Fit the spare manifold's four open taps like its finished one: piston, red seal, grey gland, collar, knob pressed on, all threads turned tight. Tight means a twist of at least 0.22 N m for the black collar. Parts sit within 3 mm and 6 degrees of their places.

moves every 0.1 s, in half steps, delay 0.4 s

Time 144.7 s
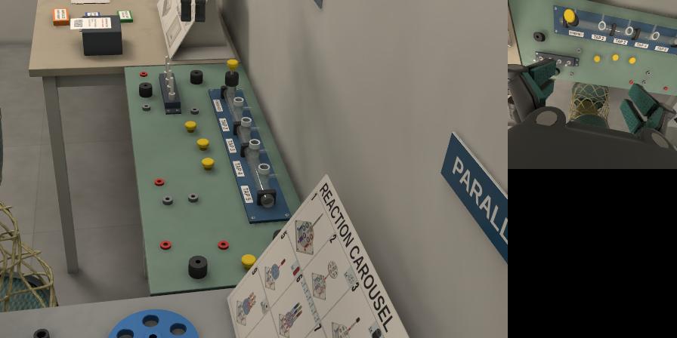C535 R476650602501600500507500400112e412560504

hold
Re515508489
Re536522472
Re549532460
Re553538459
Re554540464
Re554544466
Re553546468
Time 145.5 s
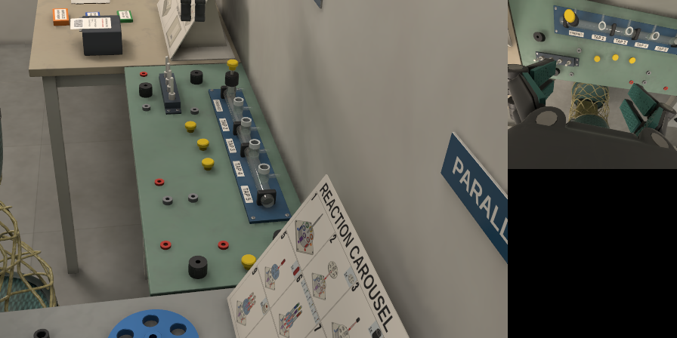C535 R476650602501600500507500400112e416562502

R500500500e553548470
Re552550474
Re551554477
Re550556479
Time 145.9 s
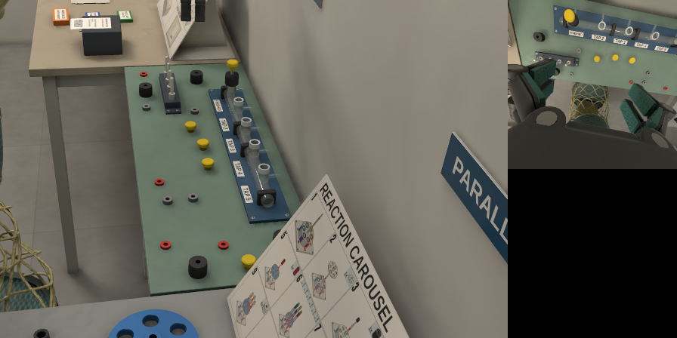C535 R476650602501600500507500400112e427571493

Re549558483
Re547560487
Re546562489
R500500500e537552493
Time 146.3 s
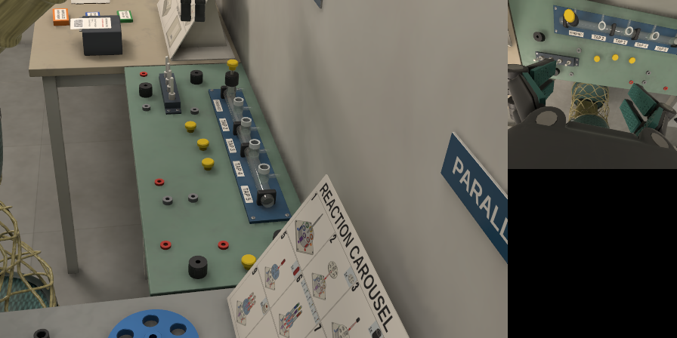C535 R476650602501600500506500400112e439582488

Re519526497
hold
hold
hold
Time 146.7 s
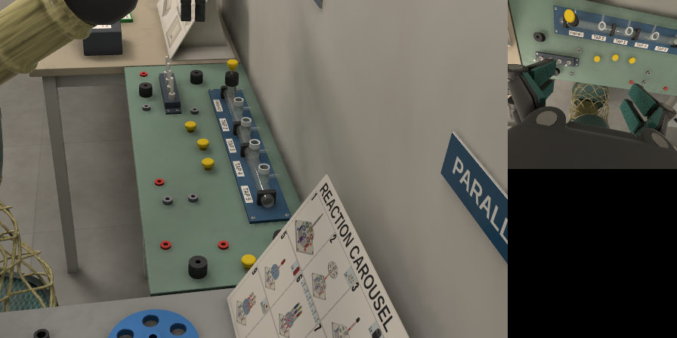C535 R476650602501600500507500400112e449595484

hold
R497506512500498500500
R492516525
R487534544500496500500e511512538
R481548559500494500500e516518553
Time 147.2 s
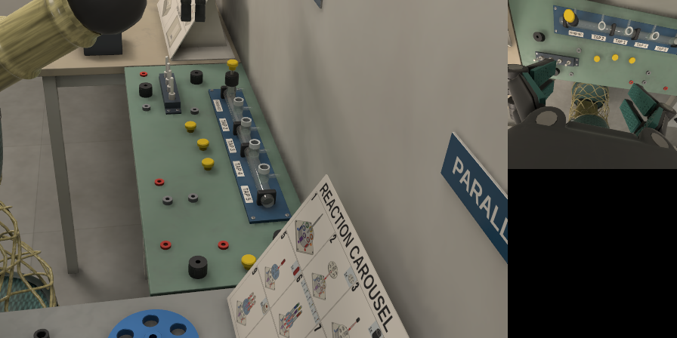C535 R476650602501600500506500400112e452598484

R477558570e517520566
R475560578500496500500e515520572
R475562578500494500500e514522576
R475564578500494500460e512526575
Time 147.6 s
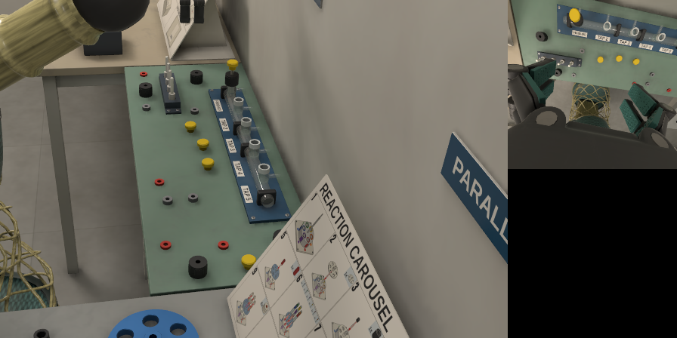C535 R474654607500600500508500400112e453599488

R477566577500494500460e511528575
R477566579502494499460e508530576
R475564578502496499460e504530575
R476564574502496500460e502532575
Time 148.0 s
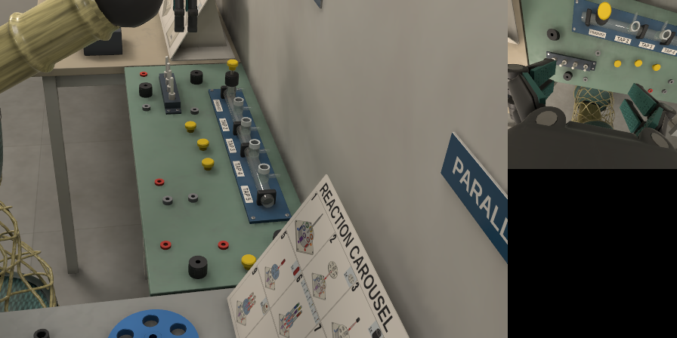C535 R469667624500600500512500401112e456604504

R479564569500494500472e501534570
R481558561e501534564
R486544542502496499500
R492528523
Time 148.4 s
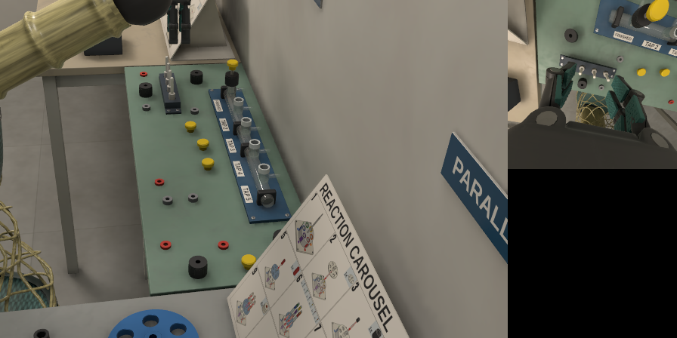C535 R464682641500600500516500401056e458610521

R498514508
R500508502500500500500
hold
hold
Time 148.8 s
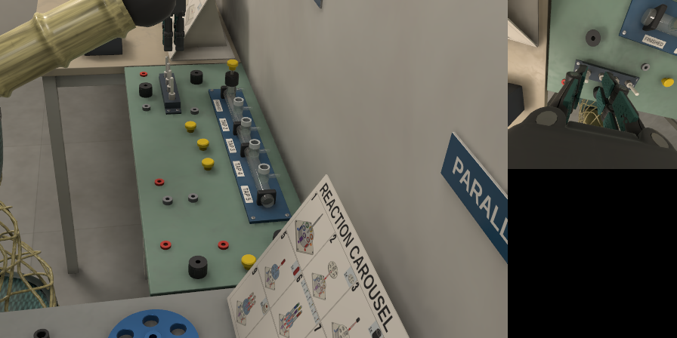C535 R459694654500600499520499402028e458617535

hold
R498518500
R498536501
R498544501e509524504
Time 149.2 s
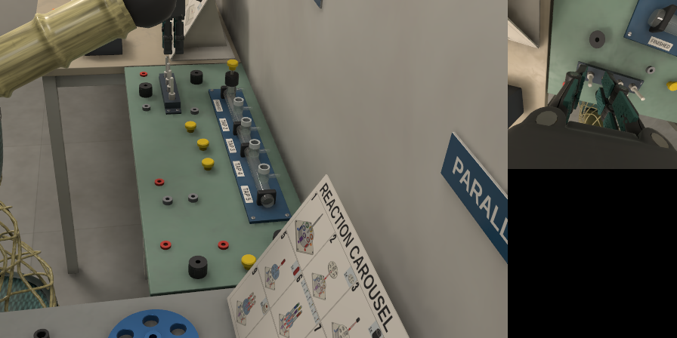C535 R459697655501600500520500402028e458618536

R498542500e510524502
R500530498e506516501
R500516500
hold
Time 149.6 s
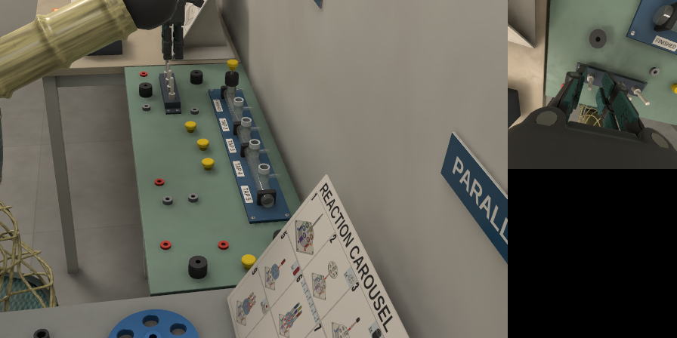C535 R459701655501600500520500402028e458619537

hold
R500500500500500500472
hold
hold
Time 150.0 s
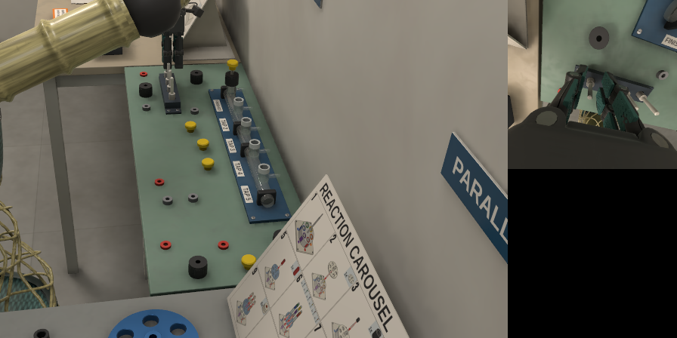C535 R459707655501600500520500402028e459623537

hold
hold
hold
R500488500
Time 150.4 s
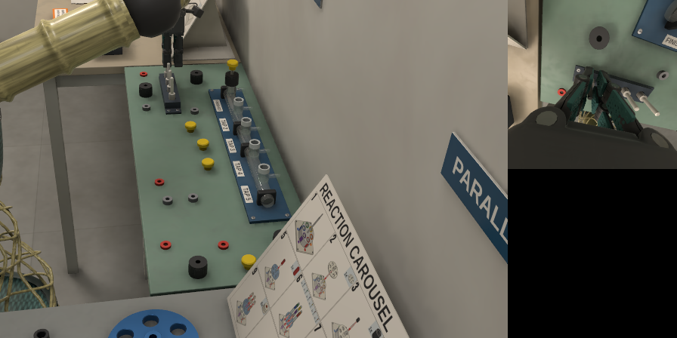C535 R459708655500600500520500402007e459623537

R500472500
R500446500e494478492
R500424498e491470487
R509414488e490466481
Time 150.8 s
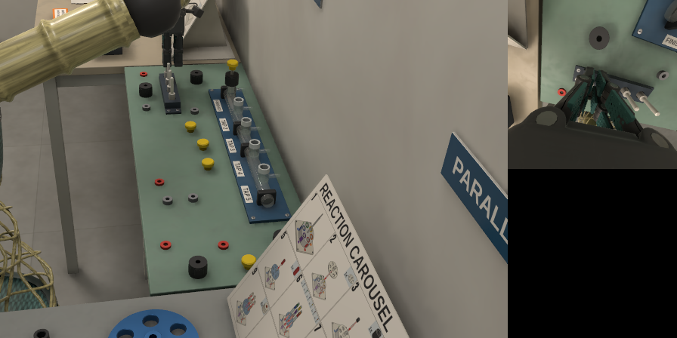C535 R459708655500600500520500402006e459623537

R522416477e493468471
R541426459e499472454
R556444442e506482442
R564462433e509492436
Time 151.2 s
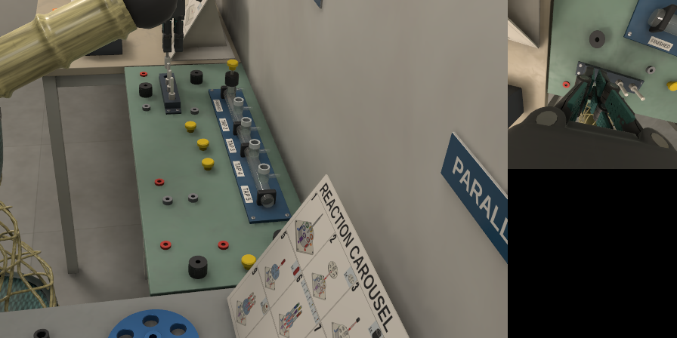C535 R459694655501600500520500402006e458618536

R569476430e511498437
R569486430e511502437
R569492428e511504439
R571498427e511508439
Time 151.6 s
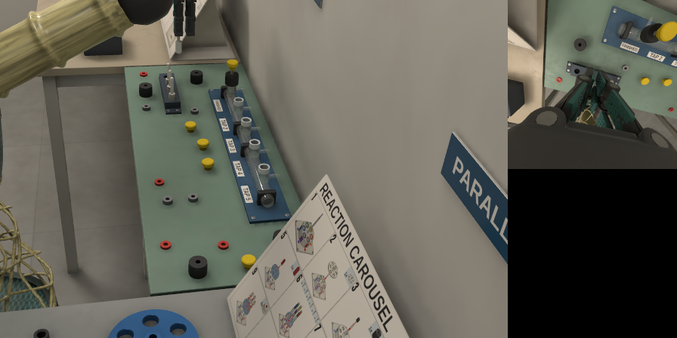C535 R469680644500600500520500402006e458613526

R571502427e510512441
R569508428e510516443
R569512430e509518447
R563516435e508516452
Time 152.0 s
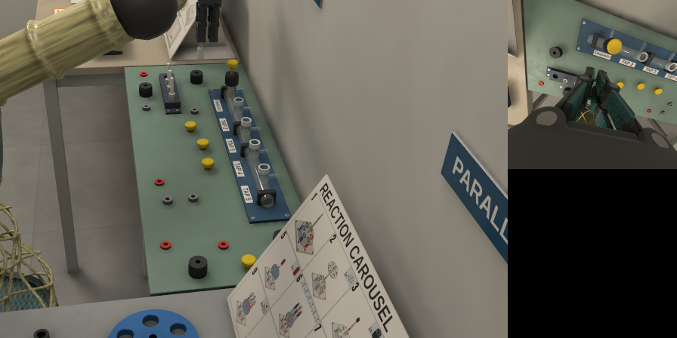C535 R485677629500600500520500402006e460613512

R557518442e506516458
R541518461
R522516479
R508512492
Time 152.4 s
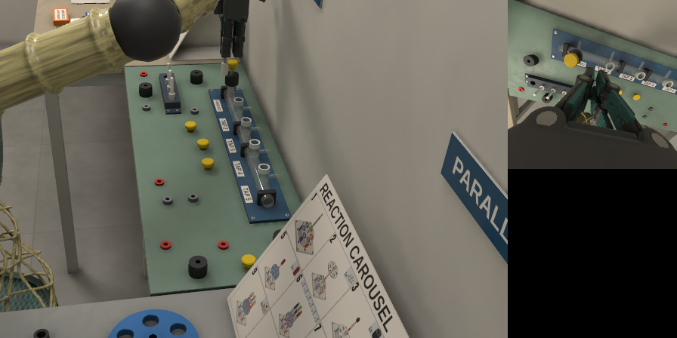C535 R500679613500600500520500402006e463616499

R500508498
hold
R500502500
hold
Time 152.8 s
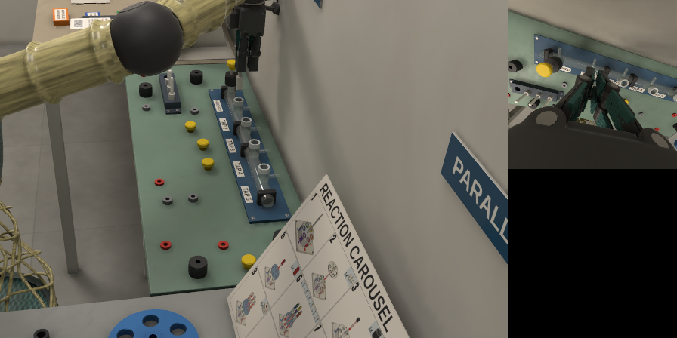C535 R508683605500600500520500402006e464619493

hold
R498500501
hold
hold
hold
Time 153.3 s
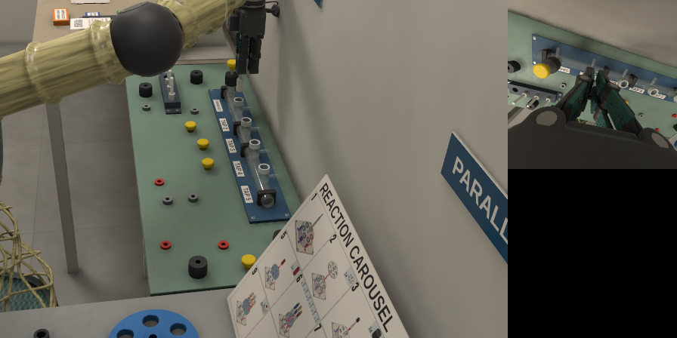C535 R508684605501600500520500402006e464620493

R500510500
R498520500
R498524500e507516496
R500520500
R500520500
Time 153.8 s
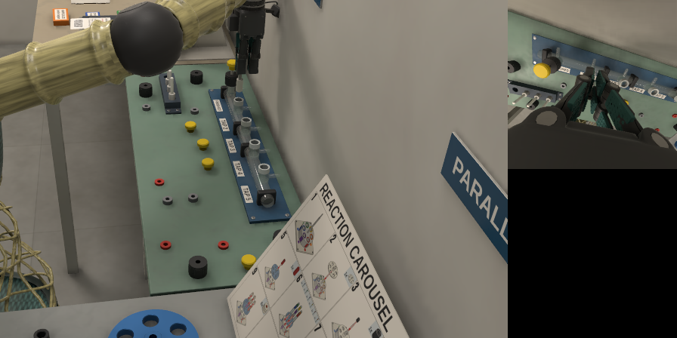C535 R508684605501600500520500402006e464620493

R498522501
R498524501
R500528500
R500528500
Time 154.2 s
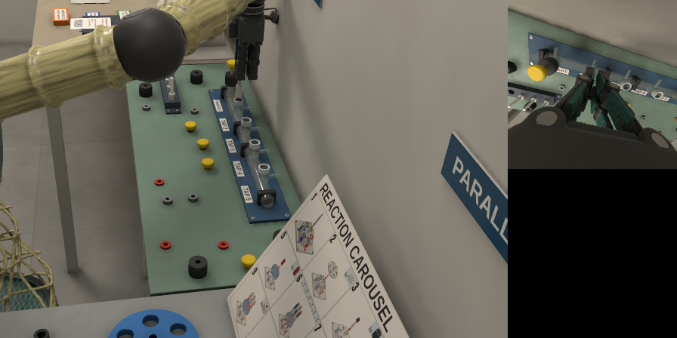C535 R508688605501600500520500402006e465622492

R500522500e505516497
R500512500
R500506500
hold
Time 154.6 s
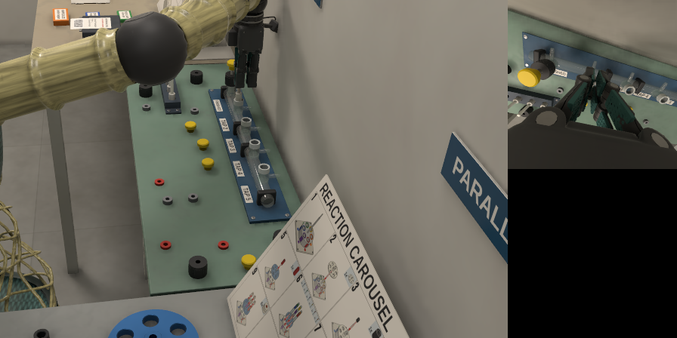C535 R507694605501600500520499402006e466624492

hold
hold
R500500500500500500530
hold
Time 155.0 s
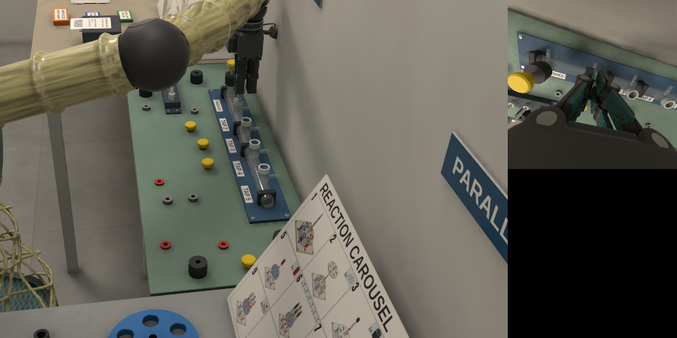C535 R507697605501600500520500402006e467626492

hold
hold
R500492502
R500480502
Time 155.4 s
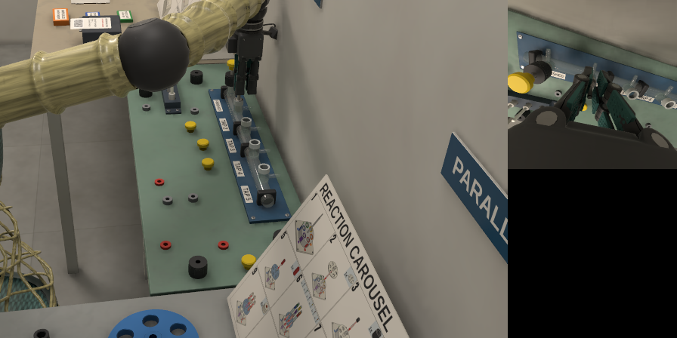C535 R507697605501600500520500402020e467626492

R495462503
R493440504e491476502
R479434518e489472510
R458444537e488470524
